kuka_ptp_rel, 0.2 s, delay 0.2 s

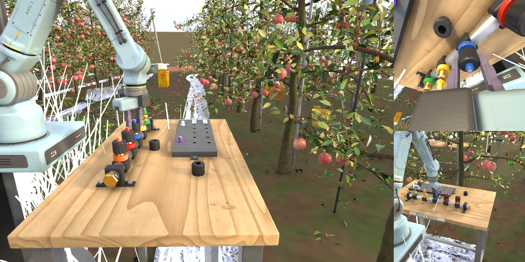R joints 1 27 -3 126 -6 32 20, 459 -24 940, 0 0 -100, -56 -83 0, 33. Torso joints 546. Camera 638 -800 1155, 1 95 -30, 100 -1 0

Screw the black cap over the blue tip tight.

PTP_REL {A1 -4.63, A2 0.95, A3 -7.02, A4 -0.58, A5 6.66, A6 1.65, A7 16.99}
GRIP(23.0)
